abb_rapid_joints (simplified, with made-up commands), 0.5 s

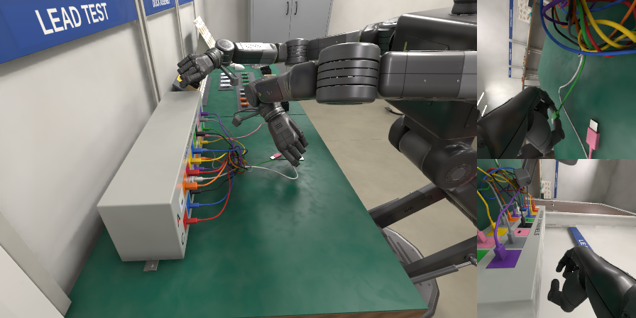R joints 78 37 -64 64 135 -34 -119, 731 -149 183, 83 31 -47, -13 92 37, 6, tips 17 32 106, 18 62 108, 6 43 74, -10 40 66, -21 39 59. L joints 99 -1 -114 71 115 -115 148, 389 45 24, -57 0 -82, 0 -100 0, 4, tips 18 -35 106, 18 -62 107, 6 -45 64, -10 -43 56, -22 -42 52. Torso joints 223. Base. Camera 572 622 431, -2 -83 -56, -100 4 -2
T_ROB_R: MoveAbsJ [78.3,37.0,-64.2,64.0,135.0,-34.5,-119.1], v10, fine, tool0;
T_ROB_R: g_MoveTo 6.3;
T_ROB_R: Set_thumb [17.2,31.5,106.4];
T_ROB_R: Set_index [17.8,62.3,107.8];
T_ROB_R: Set_middle [6.0,43.3,73.9];
T_ROB_R: Set_ring [-9.6,40.2,66.2];
T_ROB_R: Set_little [-21.4,38.7,59.3];
T_ROB_L: MoveAbsJ [98.9,-1.0,-114.5,71.3,114.8,-115.0,148.1], v10, fine, tool0;
T_ROB_L: g_MoveTo 3.8;
T_ROB_L: Set_thumb [17.6,-34.5,105.9];
T_ROB_L: Set_index [17.9,-61.9,107.4];
T_ROB_L: Set_middle [6.4,-44.7,63.5];
T_ROB_L: Set_ring [-9.9,-43.2,56.2];
T_ROB_L: Set_little [-22.1,-41.9,51.6];
Set_torso [222.7];
Set_base [0.0,0.0,0.0];

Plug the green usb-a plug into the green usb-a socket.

T_ROB_R: MoveAbsJ [78.4,37.1,-64.2,64.2,134.9,-34.5,-119.0], v10, fine, tool0;
T_ROB_R: g_MoveTo 6.1;
T_ROB_R: Set_thumb [17.4,30.9,106.5];
T_ROB_R: Set_index [17.9,62.5,107.5];
T_ROB_R: Set_middle [5.7,43.3,73.5];
T_ROB_R: Set_ring [-9.6,40.3,66.3];
T_ROB_R: Set_little [-20.9,38.8,58.9];
T_ROB_L: MoveAbsJ [97.7,-3.9,-114.4,62.9,120.5,-115.2,152.9], v80, fine, tool0;
T_ROB_L: g_MoveTo 0.0;
T_ROB_L: Set_thumb [17.6,-37.2,104.6];
T_ROB_L: Set_index [18.5,-58.2,105.7];
T_ROB_L: Set_middle [6.4,-44.7,63.6];
T_ROB_L: Set_ring [-10.0,-42.9,55.7];
T_ROB_L: Set_little [-21.3,-41.7,51.4];
Set_base [0.1,0.1,0.0];
